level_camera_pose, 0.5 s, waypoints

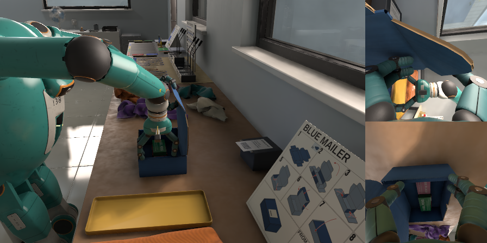R -85 487 904, -4 98 20, -99 -1 -13, 90, tips 0 -54 146, 12 53 147, -12 52 147. L -24 334 1058, 76 8 -64, -3 -99 -17, 49, tips 0 36 131, 12 -30 130, -12 -31 131. Base. Camera 576, 0 38 93, 100 0 0
R479622476496598520401499487090t500500500i500500500m500500500 L494583514576508436497401483049t500500500i500500500m500500500 B500500500

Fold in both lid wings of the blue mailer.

R478624476497598519401500487089i500500501 L491592516576508436478410462033t500492497i500497502
